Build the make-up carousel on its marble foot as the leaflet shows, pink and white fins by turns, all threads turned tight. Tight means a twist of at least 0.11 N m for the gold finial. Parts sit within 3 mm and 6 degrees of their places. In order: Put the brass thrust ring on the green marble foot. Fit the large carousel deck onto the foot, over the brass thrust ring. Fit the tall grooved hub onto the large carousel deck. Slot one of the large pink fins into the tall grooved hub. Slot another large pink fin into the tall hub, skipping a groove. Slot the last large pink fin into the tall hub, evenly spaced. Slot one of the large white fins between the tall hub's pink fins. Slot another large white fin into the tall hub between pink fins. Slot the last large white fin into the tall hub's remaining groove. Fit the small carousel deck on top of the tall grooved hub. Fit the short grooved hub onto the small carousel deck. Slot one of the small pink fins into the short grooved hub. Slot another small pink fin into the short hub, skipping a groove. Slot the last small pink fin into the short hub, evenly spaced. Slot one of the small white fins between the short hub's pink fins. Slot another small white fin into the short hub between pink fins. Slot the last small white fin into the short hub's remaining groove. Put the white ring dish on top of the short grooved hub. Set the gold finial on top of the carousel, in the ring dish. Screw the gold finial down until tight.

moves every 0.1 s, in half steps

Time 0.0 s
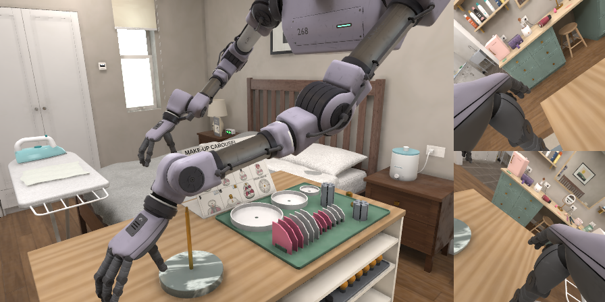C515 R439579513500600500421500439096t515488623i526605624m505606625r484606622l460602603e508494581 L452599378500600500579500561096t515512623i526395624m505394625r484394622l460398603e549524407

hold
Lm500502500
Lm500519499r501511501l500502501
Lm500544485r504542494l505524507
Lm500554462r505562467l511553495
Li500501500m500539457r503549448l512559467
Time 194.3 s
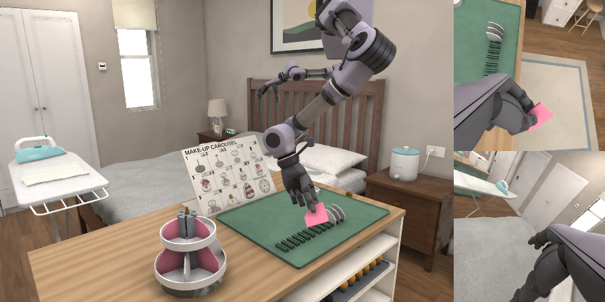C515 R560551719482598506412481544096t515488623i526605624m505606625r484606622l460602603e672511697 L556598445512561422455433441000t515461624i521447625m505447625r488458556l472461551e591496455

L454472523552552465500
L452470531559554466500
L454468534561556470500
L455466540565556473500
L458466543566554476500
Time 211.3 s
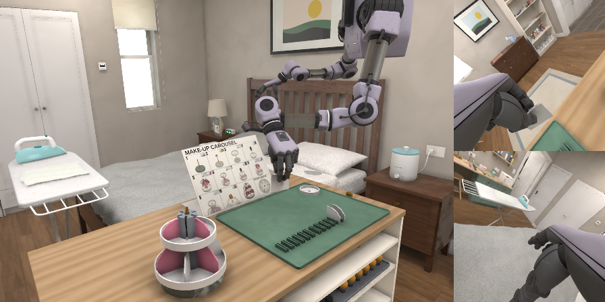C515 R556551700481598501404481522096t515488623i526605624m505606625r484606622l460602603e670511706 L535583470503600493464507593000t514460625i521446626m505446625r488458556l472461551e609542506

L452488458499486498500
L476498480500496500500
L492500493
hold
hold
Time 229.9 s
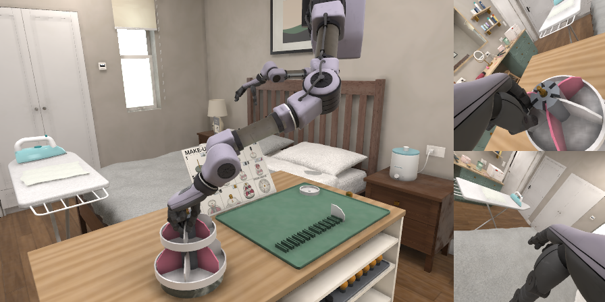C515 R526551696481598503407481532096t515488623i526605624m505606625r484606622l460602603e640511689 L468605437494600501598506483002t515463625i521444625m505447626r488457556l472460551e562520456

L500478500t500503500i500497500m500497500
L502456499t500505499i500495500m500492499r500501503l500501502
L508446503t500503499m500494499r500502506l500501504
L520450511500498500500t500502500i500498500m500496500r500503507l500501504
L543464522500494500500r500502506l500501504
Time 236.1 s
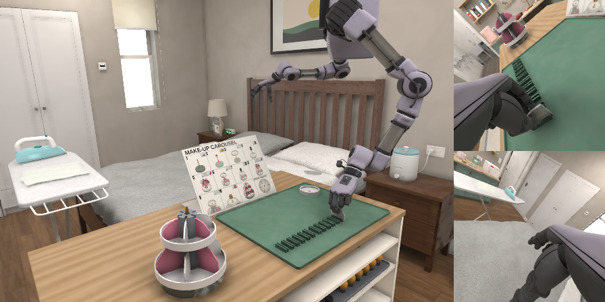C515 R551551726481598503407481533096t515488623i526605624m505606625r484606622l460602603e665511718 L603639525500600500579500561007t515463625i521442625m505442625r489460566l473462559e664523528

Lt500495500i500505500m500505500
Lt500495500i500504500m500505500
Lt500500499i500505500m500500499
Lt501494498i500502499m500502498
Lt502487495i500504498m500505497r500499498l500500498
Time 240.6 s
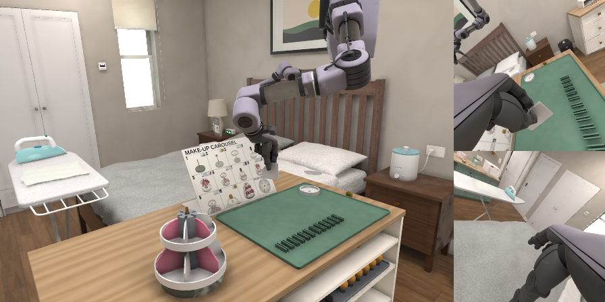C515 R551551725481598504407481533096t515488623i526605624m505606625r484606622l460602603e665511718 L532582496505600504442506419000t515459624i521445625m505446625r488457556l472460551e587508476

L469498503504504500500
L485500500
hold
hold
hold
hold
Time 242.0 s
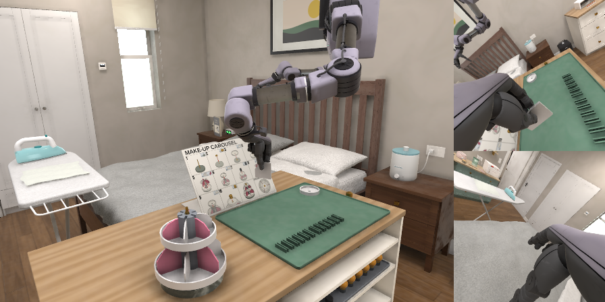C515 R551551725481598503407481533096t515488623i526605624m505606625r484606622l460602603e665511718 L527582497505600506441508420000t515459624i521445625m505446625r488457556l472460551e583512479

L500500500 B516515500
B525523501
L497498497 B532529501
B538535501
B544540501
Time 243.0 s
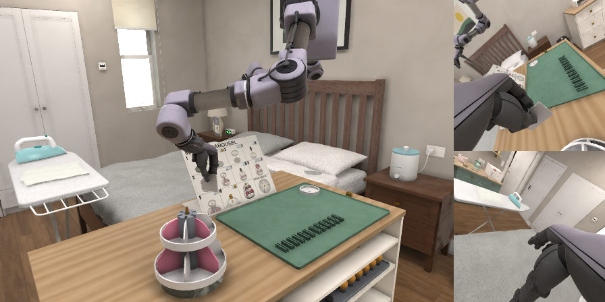C515 R505551702481598503407481532096t515488623i526605624m505606625r484606622l460602603e616511693 L483582473505600506442508419000t515459624i521445625m505446625r488457556l472460551e536512454

B544540502
B540536501
B534531501
B526524501
B518516501
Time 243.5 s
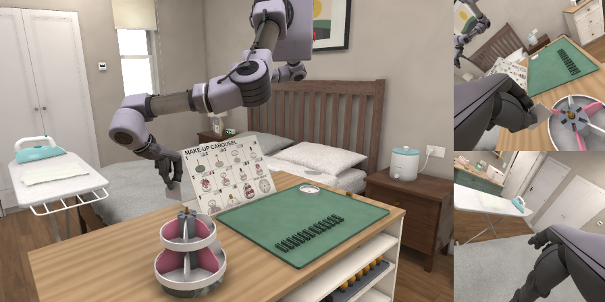C515 R479551688481598503407481532096t515488623i526605624m505606625r484606622l460602603e592511681 L458582459505600506442508419000t515459624i521445625m505446625r488457556l472460551e513512442

B509508500
hold
hold
hold
Lt501484494
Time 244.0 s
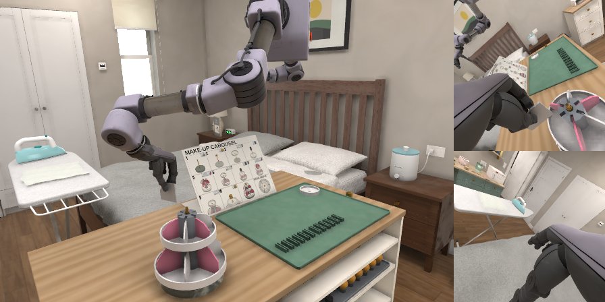C515 R475551686481598503407481531096t515488623i526605624m505606625r484606622l460602603e589511680 L454582457505600506442508419000t515459624i521445625m505446625r488457556l472460551e511512440

hold
hold
L513512494499500503500
L525524487498500505500
L526526486
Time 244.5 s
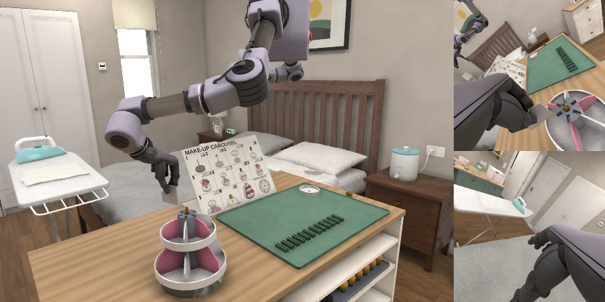C515 R475551686481598503407481531096t515488623i526605624m505606625r484606622l460602603e589511680 L457585456503600505442506419000t515459624i521445625m505446625r488457556l472460551e513511439

L516522493
L505522498
L504522498
L500512500
hold
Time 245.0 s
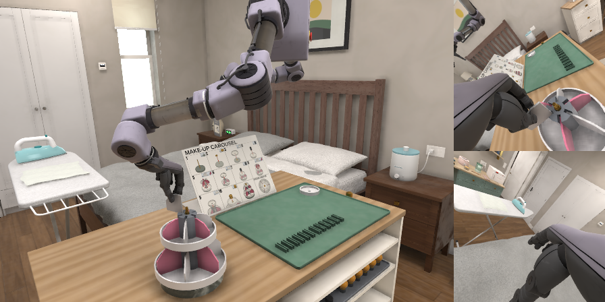C515 R475551686481598503407481531096t515488623i526605624m505606625r484606622l460602603e589511680 L459590454502600506442506419000t515459624i521445625m505446625r488457556l472460551e514514440

hold
L500500500
hold
hold
L501500502
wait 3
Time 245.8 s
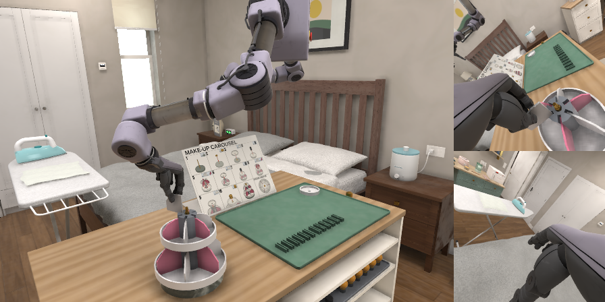C515 R475551686481598503407481531096t515488623i526605624m505606625r484606622l460602603e589511680 L459590455502600505442506419000t515459624i521445625m505446625r488457556l472460551e514514440

L502518499501498502500
L502540499502498504500
L504556498502496505500
L502558499502496505500
L503548497502496504500
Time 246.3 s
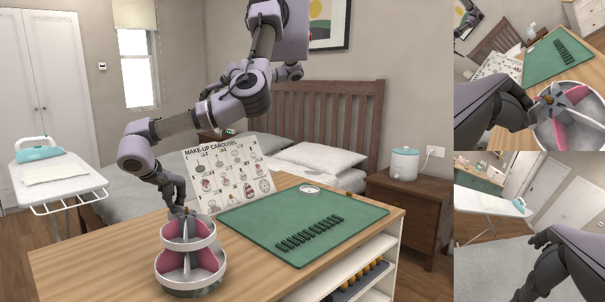C515 R475551686481598503407481531096t515488623i526605624m505606625r484606622l460602603e589511680 L459600454499600507444505418000t515459624i521445625m505446625r488457556l472460551e514520446

L500532500
L499514498499500503500
L500504500
hold
L500500500
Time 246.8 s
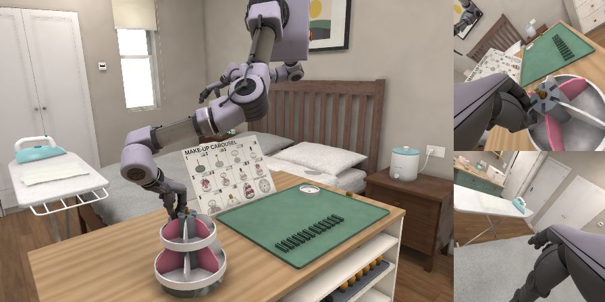C515 R475551686481598503407481531096t515488623i526605624m505606625r484606622l460602603e589511680 L459604454497600507444505417000t515459624i521445625m505446625r488457556l472460551e513522448

Lt502488496i499507498m500506497
L500502500t500496499i500502499m500502499
L500504500t500501500i500500499m500499500
Li500499500
Li500499500m500499500
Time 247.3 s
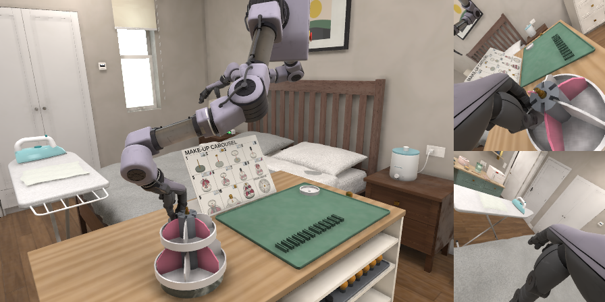C515 R475551686481598503407481531096t515488623i526605624m505606625r484606622l460602603e589511680 L459605454497600507444505417003t515461625i521443625m505444626r488457556l472460551e513522448

Lt500501500i500499500m500499500
L500498500t500503500i500497500m500497500
L500478500t500508500i501494500m500494500r500501503l500501502
L500454500t500510500i501491500m500491500r500502506l500501504
L503438501t500511500i501489500m500490500r500502507l500501504
L509438509t500511500i501489500m500489500r500501505l500501505
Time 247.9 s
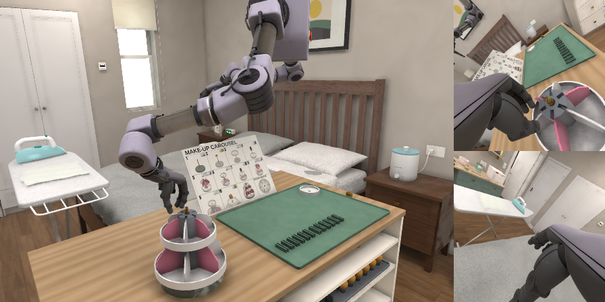C515 R475551686481598503407481531096t515488623i526605624m505606625r484606622l460602603e589511680 L459595455497600507444504417026t515473625i522432625m505433625r489459563l473461555e516516442

L519450522500498500500t500511500i501489500m500489500r500501504l500501504
L528468533499496498500t500511500i501489500m500489500l500501503
L544494553501494497500t500511500i501489500m500489500l500501502
L558516568502492499500t500511500i501489500m500490500
L570538582500490500500t500511500i501489501m500490500
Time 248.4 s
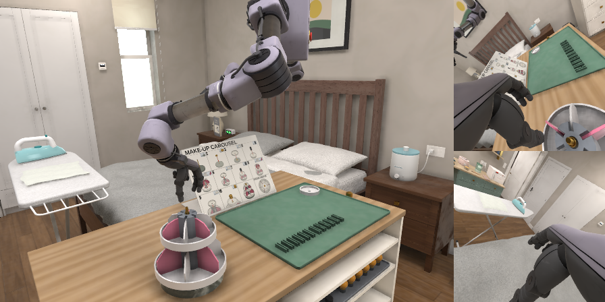C515 R475551686481598503407481531096t515488623i526605624m505606625r484606622l460602603e589511680 L470592467498600506448504415061t514491625i524414625m505415626r489460566l473463559e523506433

L574554589499488498500t500511500i501490500m500489500
L575564593499486498500t501511500i501490500m500489500
L575570591497484499500t501511500i501490500m500489500
L573570588497484499500t500511499m500490500
L575572591497484499500i501495499
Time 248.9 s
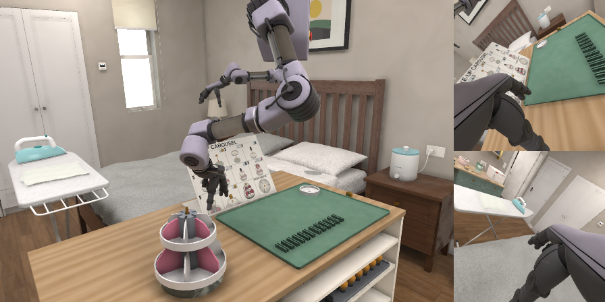C515 R475551686481598503407481531096t515488623i526605624m505606625r484606622l460602603e589511680 L490610491498600503460503408095t515508624i526398626m505398626r489460566l473463559e544523448

L576570590497486499500i500498499
L573568588497486499500
L575568591497486499500
L575564593497488499500m500499500
L578554594497490499500
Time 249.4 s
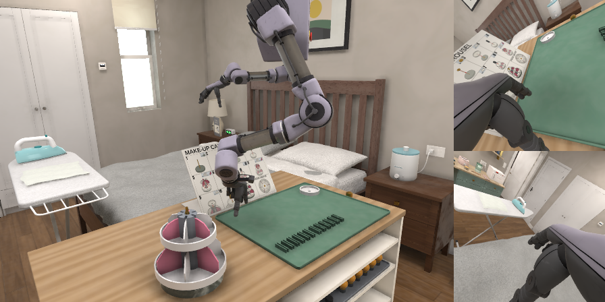C515 R475551686481598503407481531096t515488623i526605624m505606625r484606622l460602603e589511680 L510627514499600501471501404096t515510624i525400626m505396626r489460566l473463559e565537480

L573542588497492499500
L561528571497494499500
L543514551
L521504526
hold
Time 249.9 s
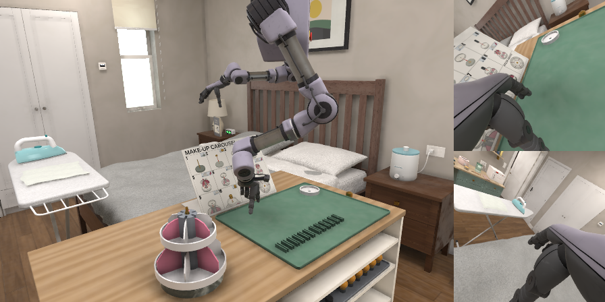C515 R475551686481598503407481531096t515488623i526605624m505606625r484606622l460602603e589511680 L521633528500600500475500403096t515510624i525400626m505396626r489460566l473463559e575536500

hold
hold
B499499500
B497495501
B492488503
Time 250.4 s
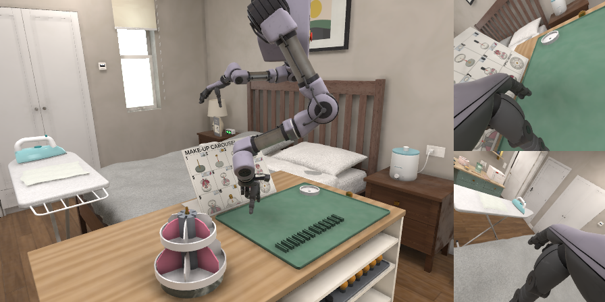C515 R476551687481598503407481531096t515488623i526605624m505606625r484606622l460602603e590511680 L522632529500600500475500403096t515510624i525400626m505396626r489460566l473463559e576536501

B487479505
B481471506
B476462508
B472456509
B468449511
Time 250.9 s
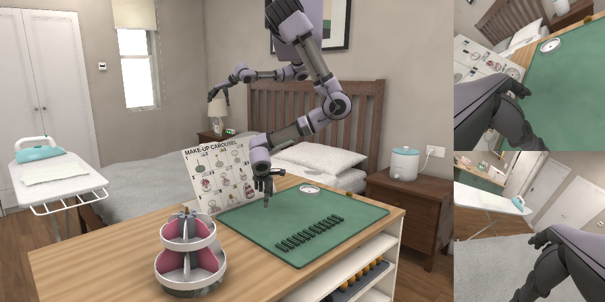C515 R486551697481598503406481529096t515488623i526605624m505606625r484606622l460602603e601511694 L536632541500600500477500403096t515510624i525400626m505396626r489460566l473463559e591536514

B466446512
B464443513
B463441513
B463440513
B464441512
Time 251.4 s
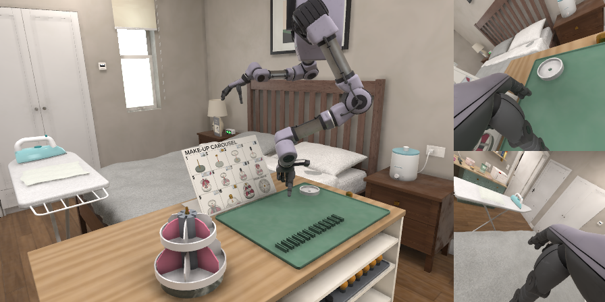C515 R506551719481598502405481525096t515488623i526605624m505606625r484606622l460602603e620511721 L563632565500600500482500402096t515510624i525400626m505396626r489460566l473463559e619536541

B465445512
B467448511
B470452510
B474459509
B478465508
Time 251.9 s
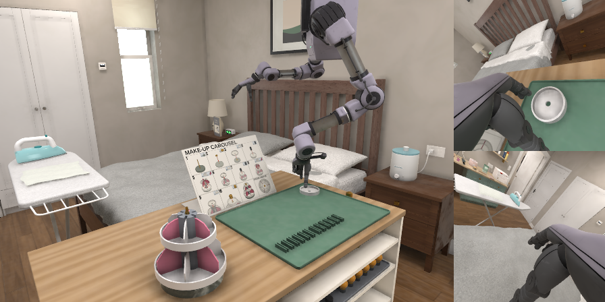C515 R523551740481598501404481521096t515488623i526605624m505606625r484606622l460602603e636511745 L587633589500600500486500401096t515510624i525400626m505396626r489460566l473463559e642536565

B483474506
B489482504
B495491502
hold
hold
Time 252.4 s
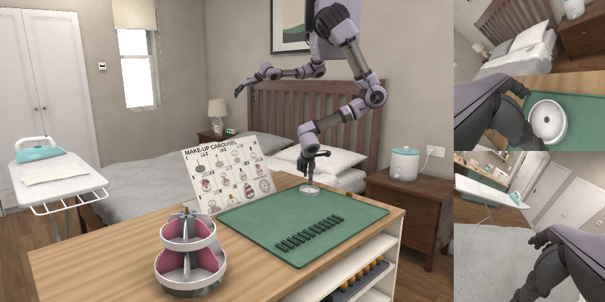C515 R527551745481598501404481520096t515488623i526605624m505606625r484606622l460602603e641511753 L592632594500600500487500401096t515510624i525400626m505396626r489460566l473463559e649536573

hold
hold
L505520506
L509540511
L509552511
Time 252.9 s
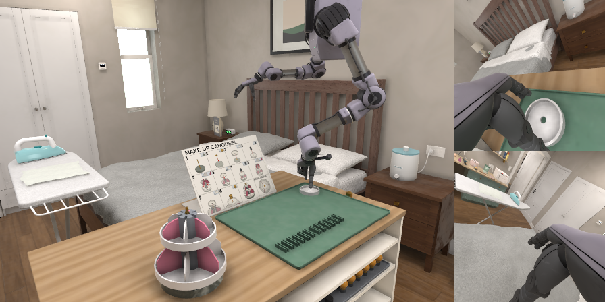C515 R527551745481598501404481520096t515488623i526605624m505606625r484606622l460602603e641511753 L593638595500600500487500401096t515510624i525400626m505396626r489460566l473463559e647537574

L505552506
L503542503
L501530502
L500518500
hold
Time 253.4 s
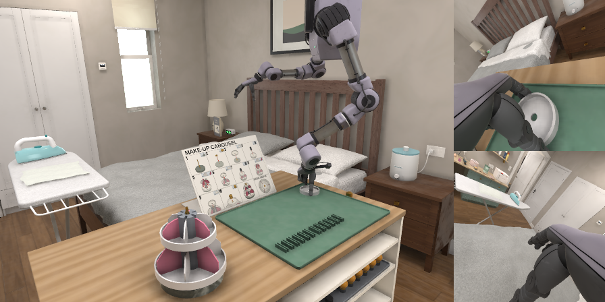C515 R527551745481598501404481520096t515488623i526605624m505606625r484606622l460602603e641511753 L593647596500600500487500401096t515511623i525400626m505396626r489460566l473463559e642540574

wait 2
Lt500494501i500499499m500503500
Lt500492501i500502499m500506500
Lt500498501i500500499m500509500
Lt500498501i500496499m500499500
Lt501493501i500498500m500499500l500500499
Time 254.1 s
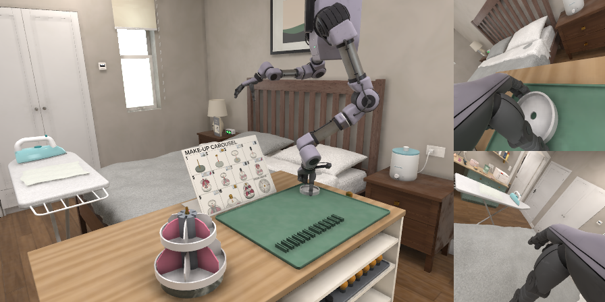C515 R527551745481598501404481520096t515488623i526605624m505606625r484606622l460602603e641511753 L593646596500600500487500401092t515507624i525399625m505402626r489460566l473463559e642540574

Lt501485501i500504501m500503500r500500497l500500498
Lt500484501i499508502m500507500l500500497
Lr500500497
L501502497m500504500r500500497l500500498
Lt502486501l500500498
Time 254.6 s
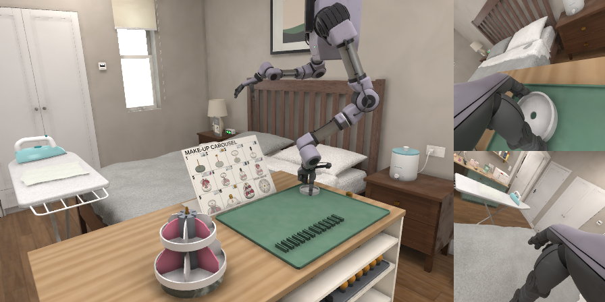C515 R527551745481598501404481520096t515488623i526605624m505606625r484606622l460602603e641511753 L593646596500600500487500401087t514503625i525399626m505402626r489460562l473463556e642540574

L500500496r500500497l500500498
hold
Lt501486502r500499497l500499498
hold
L500494500
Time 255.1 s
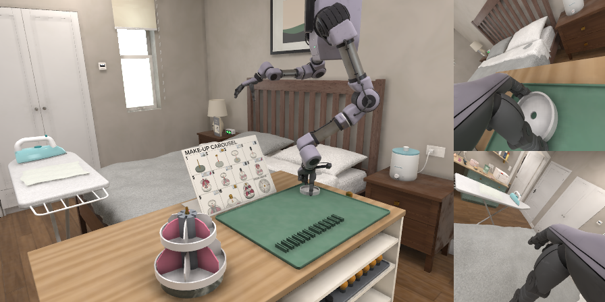C515 R527551745481598501404481520096t515488623i526605624m505606625r484606622l460602603e641511753 L593646595500600500487500401087t515503625i525399626m505402626r488459557l473462553e642540574

L500480500i500505501r500499499l500499498
L497464499
L493450494
L480438485500496500500r500498499l500499499
L463430471500486500500
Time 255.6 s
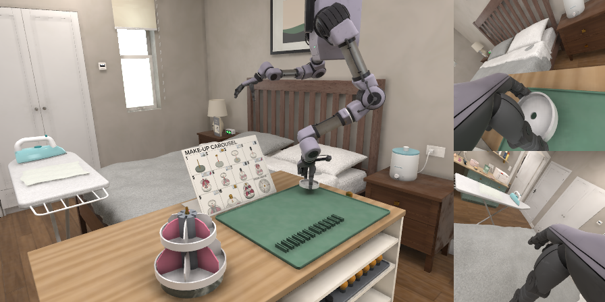C515 R527551745481598501404481520096t515488623i526605624m505606625r484606622l460602603e641511753 L592636594500600500488500401087t515503625i525399626m505402626r488458556l472461551e647537572

L442426454502476499500
L424428440502468499500
L412434432500462500500
L407438430500458500500
L404442429500454500500
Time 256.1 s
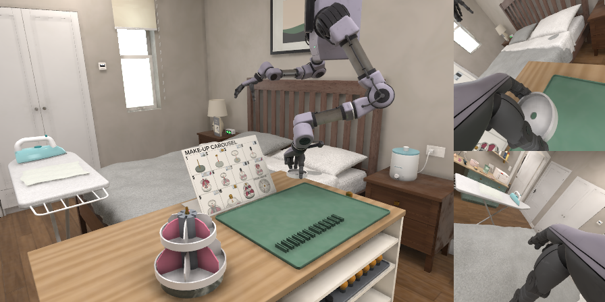C515 R527551745481598501404481520096t515488623i526605624m505606625r484606622l460602603e641511753 L575619581500600500513500401087t514503625i525399626m505402626r488457556l472460550e645534551

L406448429500452500500
L404450425501448502500
L403454423501446502500
L404458425500446500500
L400460425498446501500
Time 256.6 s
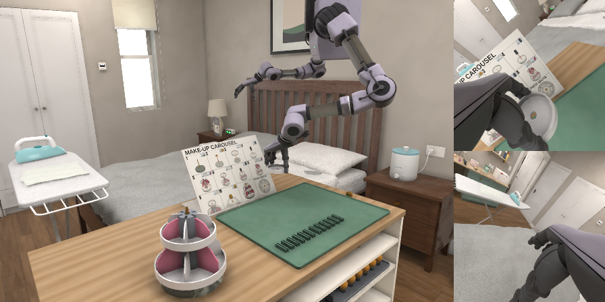C515 R527551745481598501404481520096t515488623i526605624m505606625r484606622l460602603e641511753 L548605560501600501559500420087t514503625i525399626m505402626r488457556l472460550e634528527

L398460421499444503500
L398464421499442503500
L401468422498444501500t502484501i500504501
L401470422498446501500
L397468419498444501500
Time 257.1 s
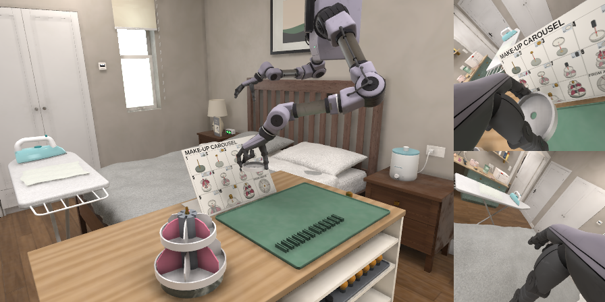C515 R527551745481598501404481520096t515488623i526605624m505606625r484606622l460602603e641511753 L524596542501600501589500454087t515503625i525399626m505402626r488457556l472460550e620526518

L401472422496448502500
L399474423496450502500
L398476421498452501500
L396478418497452499500
L396482418496456500500
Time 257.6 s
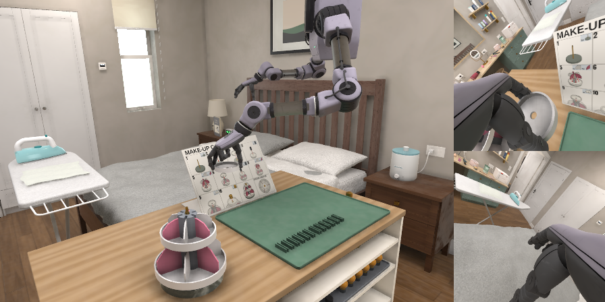C515 R527551745481598501404481520096t515488623i526605624m505606625r484606622l460602603e641511753 L494588519500600501600500502087t515502625i525399626m505402626r488457556l472460550e599530522

L399486423496462502500
L400490425498468501500
L415494435497478499500
L437496454
L466502474
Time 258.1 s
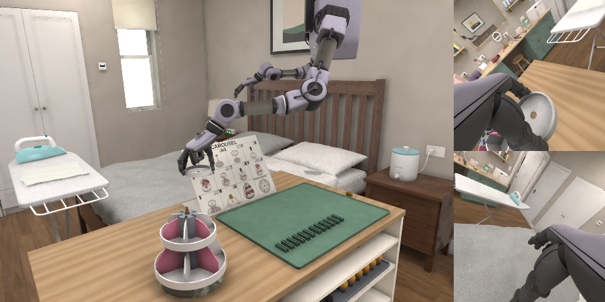C515 R527551745481598501404481520096t515488623i526605624m505606625r484606622l460602603e641511753 L471585501500600501597500526087t515502625i525399626m505402626r488457556l472460550e573528530

L484504490
hold
hold
hold
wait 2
L499500498
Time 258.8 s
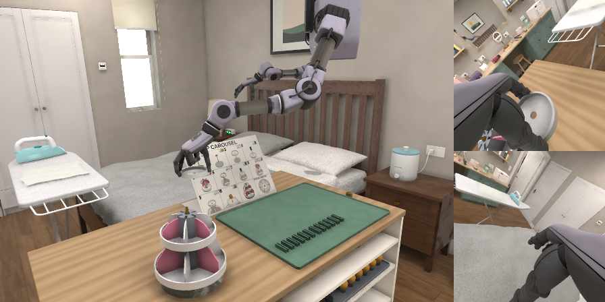C515 R527551745481598501404481520096t515488623i526605624m505606625r484606622l460602603e641511753 L469586500500600500597500526087t515502625i525399626m505402626r488457556l472460550e570528531

hold
hold
hold
Lt500485502i500504501 B501501500
B504508504
B509521511
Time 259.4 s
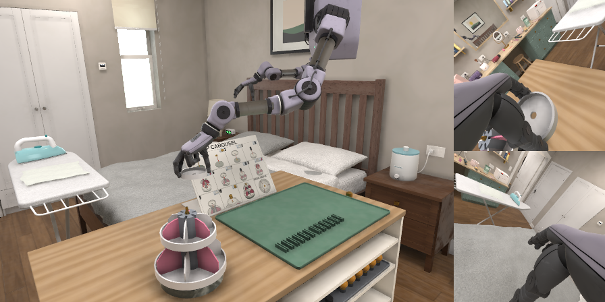C515 R525551743481598501404481519096t515488623i526605624m505606625r484606622l460602603e640511752 L469586497500600500597500526087t514502625i525399626m505402625r488457556l472460550e569528530

B515535519
L497496493 B520546524
B523552527
B523554528
B521549526
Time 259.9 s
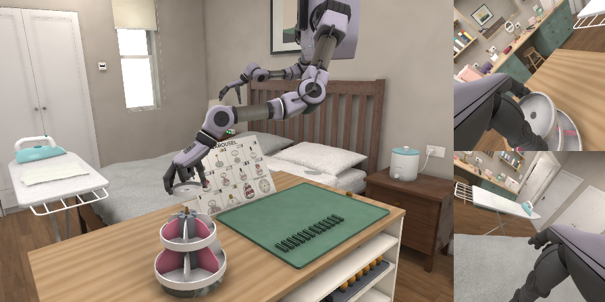C515 R501551709481598499402481510096t515488623i526605624m505606625r484606622l460602603e616511731 L468585459500600500594500535087t514502625i525399626m505402625r488457556l472460550e565528504

B517539520
B512525513
Lt502485501i500503501 B505510506
hold
hold
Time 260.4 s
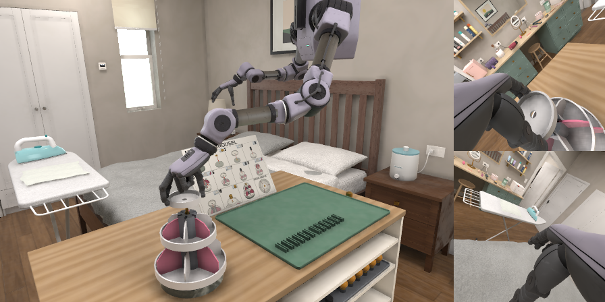C515 R493551697481598499402481507096t515488623i526605624m505606625r484606622l460602603e605511719 L469586446500600500592500538087t515501625i526398625m505400625r488457556l472460550e564527490

Lt501488501i500506501m499507500
hold
hold
hold
L502516508496500500500
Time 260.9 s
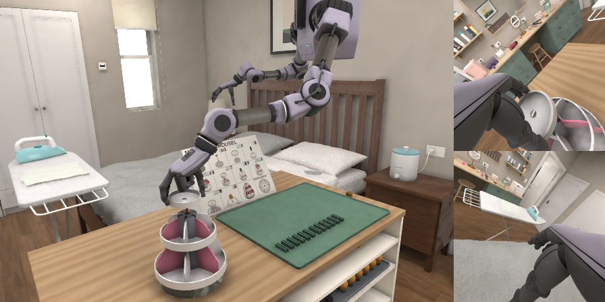C515 R493551697481598498402481507096t515488623i526605624m505606625r484606622l460602603e605511720 L469586446500600500592500538086t515501625i525399625m505400625r488457556l472460550e564528491

L503530516493500499500
L505534515495500498500
L501522506
L499518498
L498522501
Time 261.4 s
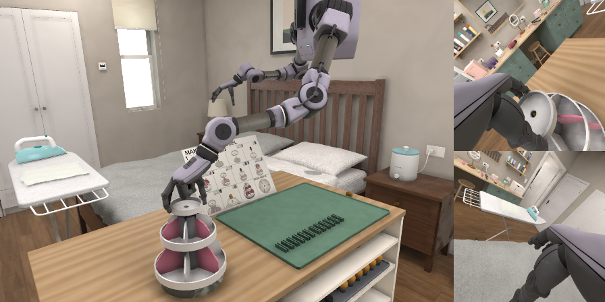C515 R493551697481598498402481507096t515488623i526605624m505606625r484606622l460602603e605511720 L469593448501600496593500538086t515501625i525399625m505400625r488457556l472460550e563530494

L501524502t500488501i501504501m499507501
L500520500
L499512498
L498504501498500501500
L500500500
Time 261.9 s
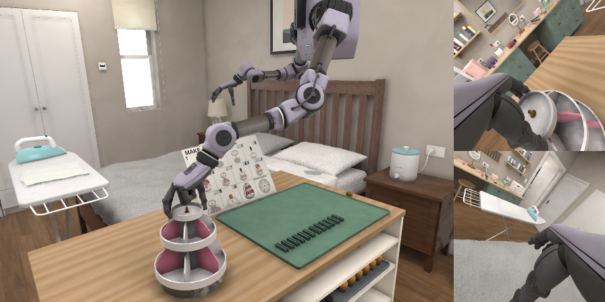C515 R493551697481598498402481507096t515488623i526605624m505606625r484606622l460602603e605511720 L469597449501600496592501538086t515501625i525399625m505401626r488457556l472460550e561530496

hold
Lt500491501i501503501m500505500
Lt500497500i500501500m500502500
Lt500501500i500499500m500499500
hold
Li500499500m500499500
Lt500500501m500499500
Lt500502500i500498499m500497500
Lt500503499i500497499m500497500
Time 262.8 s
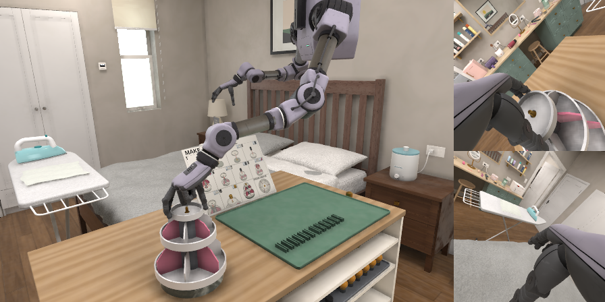C515 R493551697481598498402481507096t515488623i526605624m505606625r484606622l460602603e605511720 L469597448501600496592501538092t515504625i526396625m505398626r488457556l472460550e562530496

hold
Lt500504499i500500501r500501502l500501502
Lt500504500i500502501r500501505l500501504
Lr500501505l500501504
L500498500t501501500r500501505l500501505
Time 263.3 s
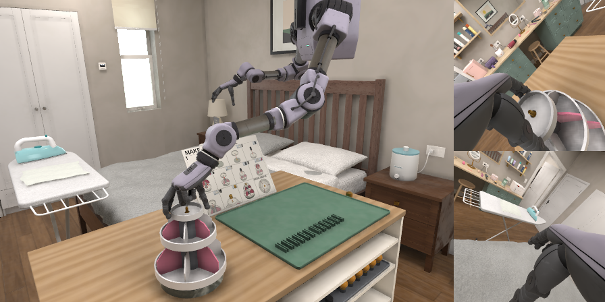C515 R493551697481598498402481507096t515488623i526605624m505606625r484606622l460602603e605511720 L469597448501600496592501538096t514510624i526396625m505396625r488458560l473461554e562530496

L500486500r500501504l500501504
L500472500t500501500r500502504l500501503
L500466500l500500502
L500472500r500501502
L500482500l500500501
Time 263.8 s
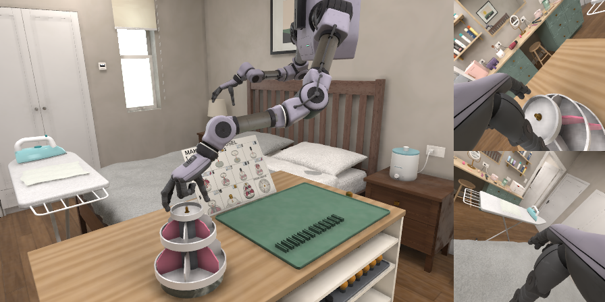C515 R493551697481598498402481507096t515488623i526605624m505606625r484606622l460602603e605511720 L469590449501600496592501538096t515510624i526396625m505396625r489460565l473462559e564530494

hold
hold
hold
L500500500
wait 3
Lm500501500
Lm500515499
Lt500501500m500544485
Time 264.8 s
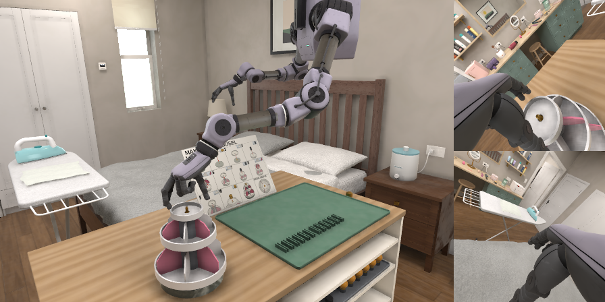C515 R493551697481598498402481507096t515488623i526605624m505606625r484606622l460602603e605511720 L469590448501600496592501538094t515511624i526396625m505407625r489460566l473462559e564530494

Lt500502500m500555461
Li500499500m500538454
Lm500515467
L501500502
Lm500501496
